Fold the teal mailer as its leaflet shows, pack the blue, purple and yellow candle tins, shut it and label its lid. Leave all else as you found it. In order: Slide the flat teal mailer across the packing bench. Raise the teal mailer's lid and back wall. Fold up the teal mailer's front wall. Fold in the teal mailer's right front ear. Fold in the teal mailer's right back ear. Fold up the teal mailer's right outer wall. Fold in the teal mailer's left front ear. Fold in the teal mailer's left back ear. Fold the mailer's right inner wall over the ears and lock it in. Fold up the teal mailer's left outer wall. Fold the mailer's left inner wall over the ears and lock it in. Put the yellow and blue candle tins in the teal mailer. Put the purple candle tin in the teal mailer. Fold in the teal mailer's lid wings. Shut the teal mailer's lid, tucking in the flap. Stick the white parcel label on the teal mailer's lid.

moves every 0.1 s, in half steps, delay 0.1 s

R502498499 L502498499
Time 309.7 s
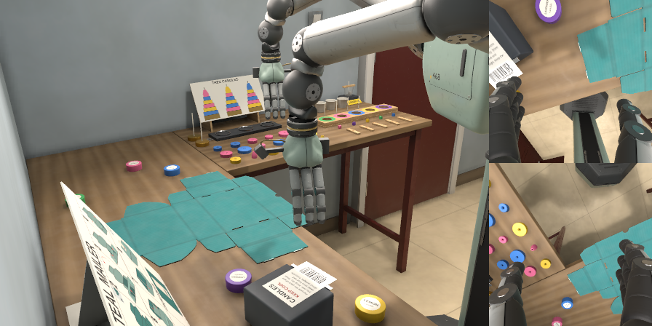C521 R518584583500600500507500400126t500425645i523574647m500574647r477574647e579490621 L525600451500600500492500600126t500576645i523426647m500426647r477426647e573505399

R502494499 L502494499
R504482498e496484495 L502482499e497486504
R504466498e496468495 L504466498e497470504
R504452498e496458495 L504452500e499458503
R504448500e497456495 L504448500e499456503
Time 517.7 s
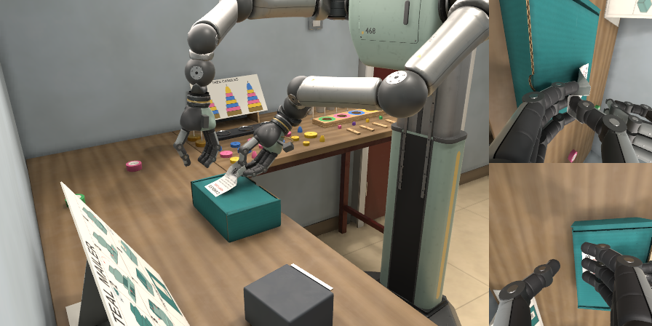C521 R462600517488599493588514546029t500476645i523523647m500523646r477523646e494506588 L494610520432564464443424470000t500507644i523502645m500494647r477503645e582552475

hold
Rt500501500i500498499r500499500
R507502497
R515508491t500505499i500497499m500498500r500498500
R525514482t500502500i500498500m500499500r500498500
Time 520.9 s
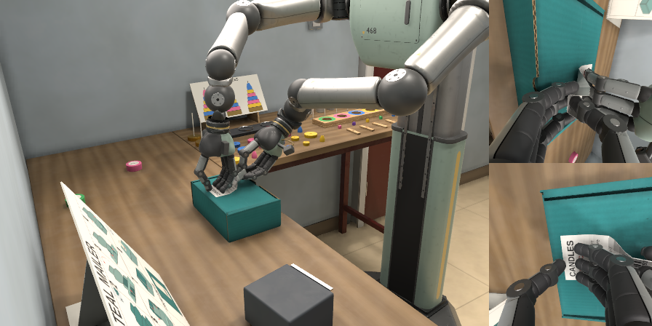C521 R474615508488599493587514546012t500484645i523514646m500514646r477514646e498516578 L494612520433564464443424469000t500508644i523502645m500493648r477503645e582551475

Lt500502500i500497500m500499499r500497500
Rr500507502 Lt500505500i500493500m500495499r500493500
Rm500504502 Lt500509500i500487501m500491498r500486501
Ri500503502 Li500487502m500490499r500485502
R504516503 Li500490502m500492498
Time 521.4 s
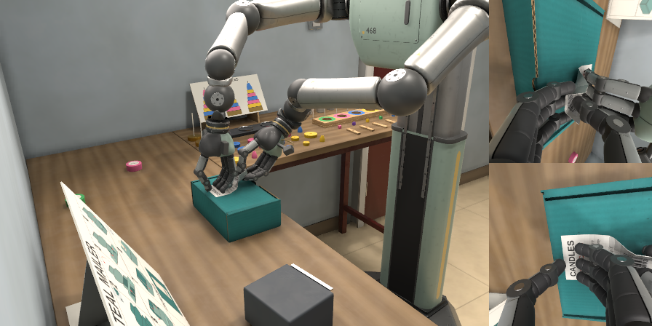C521 R474615508488599493587514546013t500484645i523515646m500515646r477515646e498515578 L493612519433564463443424469011t500514645i523492645m500486647r477493645e582551475

Lt500502500
hold
Ri500503503m500503503r500506503
Li500499500m500499499r500499500
Lm500501500
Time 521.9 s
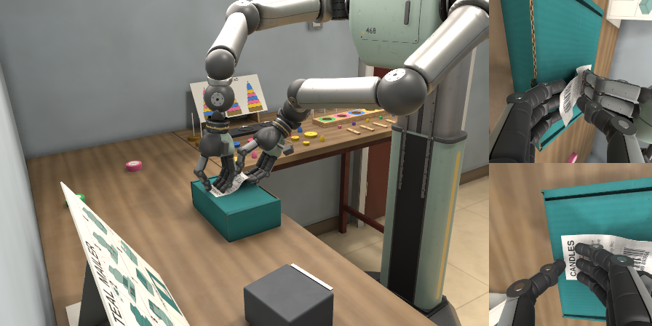C521 R474615508488599493587514546013t500484645i523515647m500515647r477515647e498515578 L493612519433564463443423469019t500517645i523485646m500481646r477485646e582551475

hold
Ri500504501 Lm500501500
Rm500504501r500505501 L505498502m500501500
L509496505m500501500
L512496507m500502500
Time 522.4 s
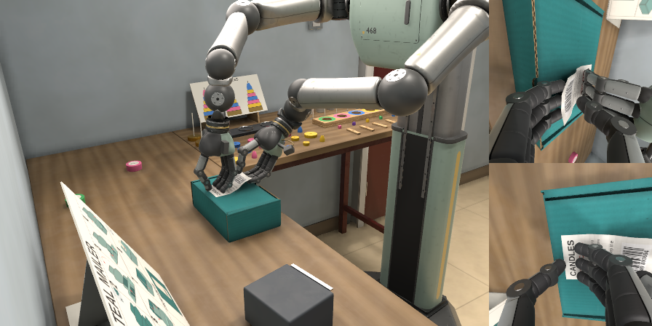C521 R474615508488599493587514546012t500484645i523515647m500514647r477515647e498515579 L494612519433564463443423469018t500517645i523484646m500482646r477484646e582551475

L515496508500500500500
L518496509
Rr500504502 L518496509
L511500506
L509500505
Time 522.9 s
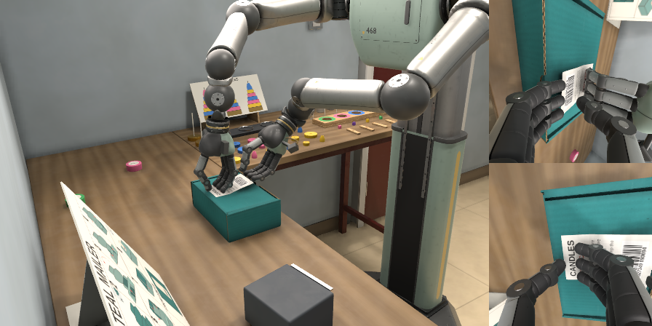C521 R474615508488599493587514546013t500484645i523515647m500515647r477515647e498515579 L497611521433564463443423469015t500517645i523484646m500484646r477484646e584554476

L509500505
L511500504
Rr500504502 L511500504
hold
hold
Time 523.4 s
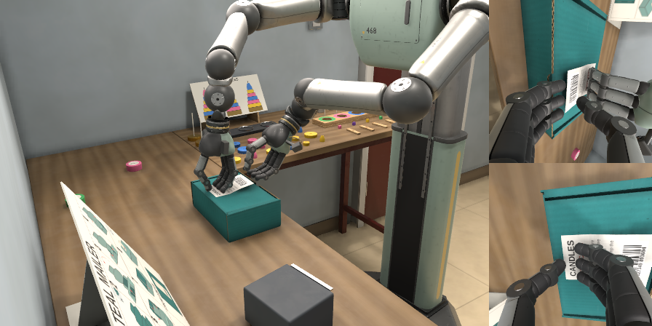C521 R474615508488599493587514547013t500484645i523515647m500515647r477515647e498515579 L500611522433564463443423469015t500517645i523484646m500484646r477484646e585556476

Rm500504501
Ri500504501
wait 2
Rr500503502 L500500500
hold
Ri500504502
hold
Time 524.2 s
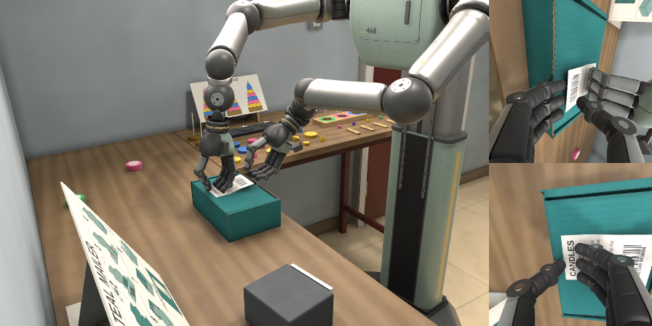C521 R474615508488599493587514547013t500484645i523515646m500515646r477515647e498515579 L500611523433564463443423469015t500517645i523484646m500484646r477484646e585556476

hold
L513496494
L525492488t500501500i500499500m500499500
R505516502m500505502 L541486479502500499500
R508516503 L548480466505502497500t500502500i500498500m500498500r500498500
R515516508500500504500 L551478443512506492500t500502500i500498500m500498500r500497500
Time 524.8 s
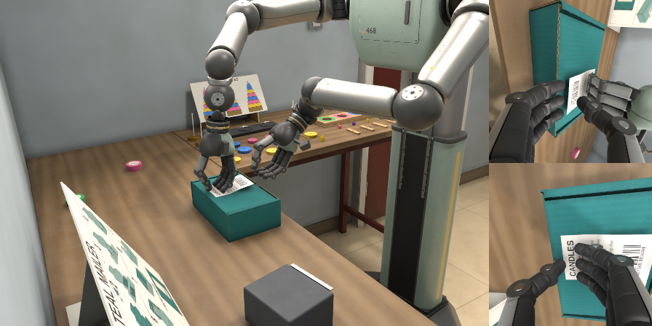C521 R474615508488599493587514547012t500484645i523514646m500514646r477515646e498515579 L506609519433565464443424469017t500518645i523484647m500484646r477484646e590559473

R527516514498500505500i500505502 L547474422520510486500m500498500
R535514519498500505500 L546470410525512484500t500504500i500496500m500496500r500496500e592520452
R539514522498500505500i500508503 L547468403525512484500t500502500i500498500m500498500r500498500e577488442
R537512522i500509503m500508503r500508503 L545468404525512484500t500505500i500495500m500495500r500496500e562442416
R535512523499500503500m500509503r500509503 L542470407526512481500t500502500i500498500m500498500r500498500e559412404
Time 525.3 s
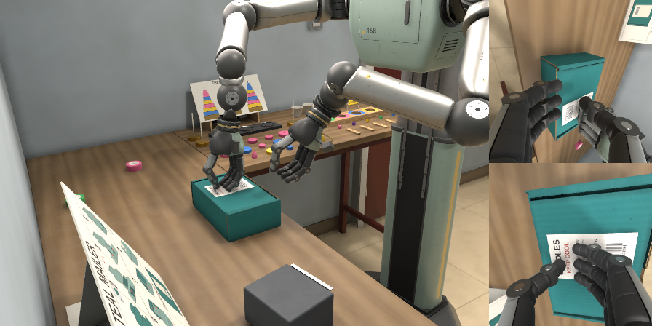C521 R481615511483598490587520546010t500484645i523512646m500512646r477511646e495515585 L520602495441580488429442461025t500522645i523479647m500479647r477479646e616560454

R534514521499500503500i500510503m500510503r500510503 L535474424522510485500t500505500i500496500m500496500r500496500e550414423
R534512521499500503500i500510503 L525480444517508490500i500497500m500497500e539434451
R535512523499500503500m500510503r500510502 L513490472e520466477
R533512524r500510502
R528514522500500500500i500509503 Lr500499500
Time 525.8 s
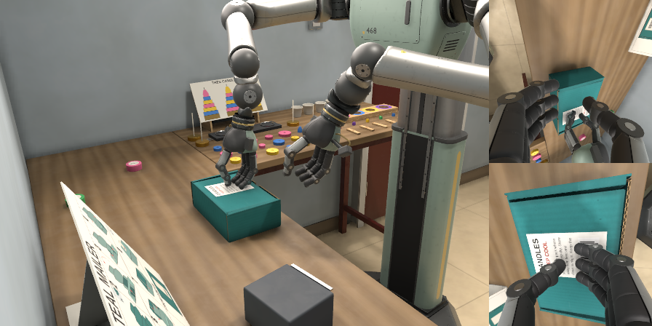C521 R488615514479597489586524545013t500484645i523514646m500515646r477515646e494515589 L526598482448585502422453458034t500527645i523475647m500475647r477476646e625546442

R522514518501500502500
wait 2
Ri500509503m500509503r500508503
R506512508
Rr500507503
Ri500509503
hold
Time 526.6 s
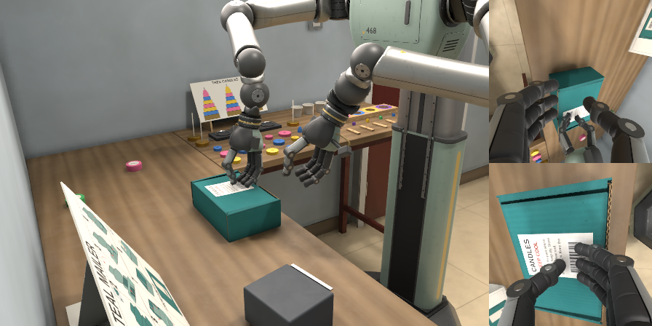C521 R490615516478597488586525545013t500484645i523515647m500515647r477515647e494515590 L526598482447585501422453458034t500527645i523475647m500475647r477475646e625546442

L500496504
Ri500509503
hold
L501500502
hold
R506508508
R506500508
R505488506
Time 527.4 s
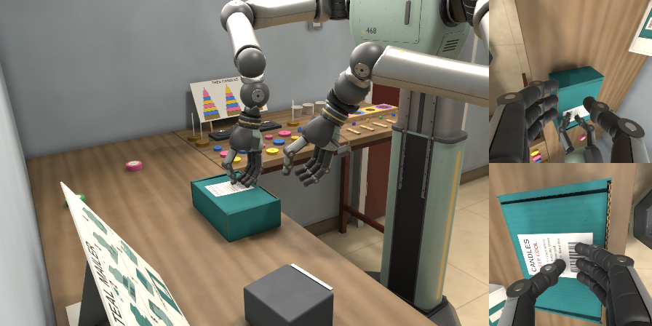C521 R491615516478597489586525545014t500484645i523516647m500516647r477516647e494515590 L525598483447585501422453458034t500527645i523475647m500475647r477475646e625547443

R504472505m500505502
R499458516497500499500t500498500i500500499m500499499r500499499
R490454536495502498500i500495498m500495498r500496498
R481456562494506496500t500496500i500496498m500496498r500497498
R474458581493508494500r500499499
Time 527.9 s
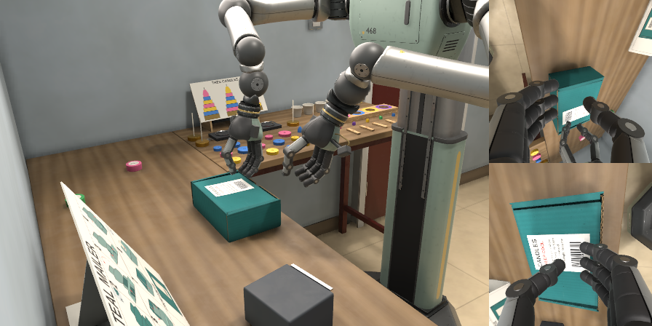C521 R490606521479597487586524544019t500483645i523520648m500519648r477519648e491510601 L525598482447585501422453458034t500527645i523475647m500475647r477475646e625546442

R470458591490508494500t500497500i500500499m500501499r500501499
R467460595490508494500t500496500i500503499m500503499r500503500e498480623 Le496500502
R467460595490508494500t500497500i500502500m500502500r500502500e509482622
R469458594490510494500t500495500i500505500m500504500r500505500e518486618
R473462583493508494500t500497500i500502500m500502500r500503500e522492603
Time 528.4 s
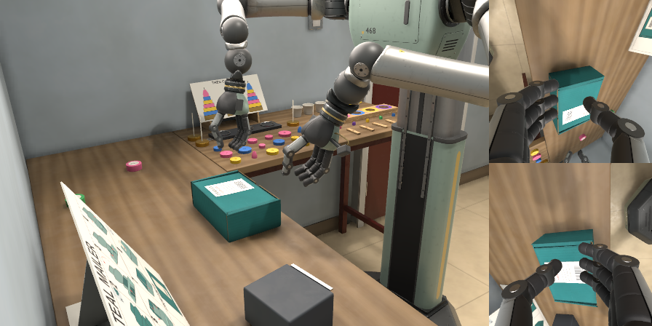C521 R481596546483596480591523535025t500478645i523520647m500520647r477520647e492505634 L525598483448585501422453458034t500527645i523475647m500475647r477475646e625546442

R480470565494506496500t500496500i500504500m500504500r500504500e521492574
R487482539496504497500e514496544
R496492515
R501496502
R502500499500500500500
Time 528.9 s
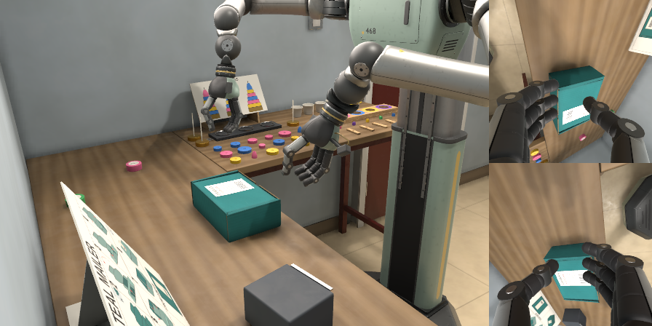C521 R477590558485596476593522530033t500474645i523525647m500524647r477525647e495504646 L525598483448585501422453458034t500527645i523475647m500475647r477475646e625546443

hold
hold
hold
hold
hold
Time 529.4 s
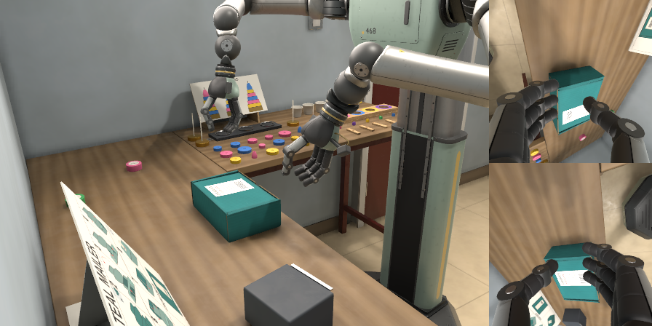C521 R477590558485596476593522530033t500474645i523525647m500525647r477525647e495505646 L525598483448585501422453458034t500527645i523475647m500475647r477475646e625546443

hold
hold
hold
hold
hold
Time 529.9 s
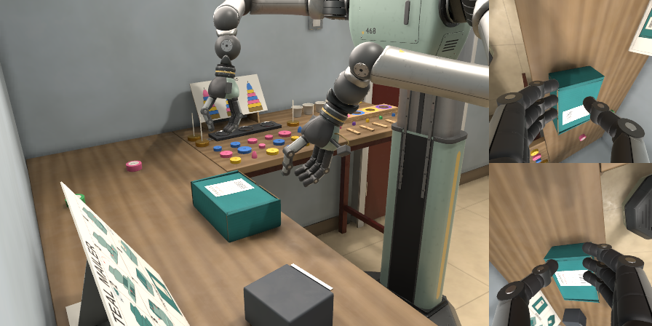C521 R477590558485596476593522530033t500474645i523525647m500525647r477525647e495505646 L525598483448585501422453458034t500527645i523475647m500475647r477475646e625546442

hold
hold
hold
hold
hold
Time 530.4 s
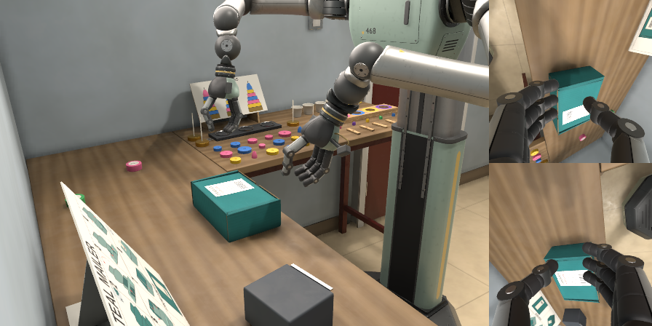C521 R477590558485596476593522530033t500474645i523525647m500525647r477525647e495505646 L525598483448585501422453458034t500527645i523475647m500475647r477475646e625546442

done
